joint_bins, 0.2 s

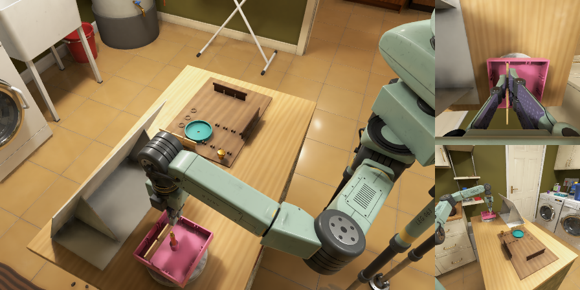R joints -39 105 79 83 76 102 90, 782 -37 134, 0 0 -100, -69 72 0, 3. Torso joints 598. Base. Camera 792 363 861, -19 -62 -76, -96 29 0

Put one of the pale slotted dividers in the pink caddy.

128 127 129 128 128 128 128 0 128 128 128 128
